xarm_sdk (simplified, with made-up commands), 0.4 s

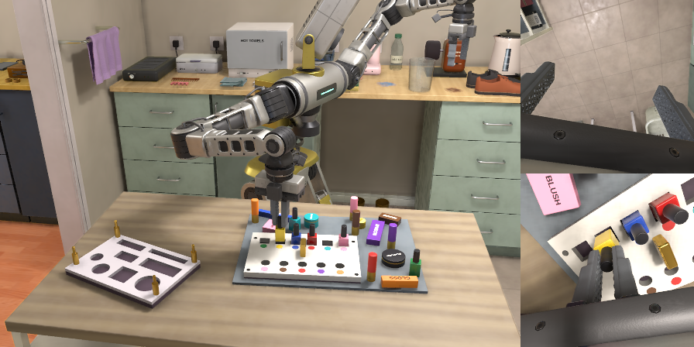R 289 -502 86, 0 0 -100, 97 24 0, 13. L 381 398 326, 0 0 -100, 0 100 0, 110. Base. Camera 964 -1427 738, -57 71 -42, 79 61 -2
right.set_servo_cartesian([288.9, -502.1, 85.8, -179.9, -0.1, 103.8])
right.set_gripper_position(99)
left.set_servo_cartesian([380.9, 397.9, 326.1, 180.0, 0.1, -179.9])
left.set_gripper_position(850)
base.move(0.0, 0.0, 0.0)

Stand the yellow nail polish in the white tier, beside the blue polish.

right.set_servo_cartesian([289.0, -502.1, 79.6, -179.9, -0.1, 103.8])
right.set_gripper_position(70)
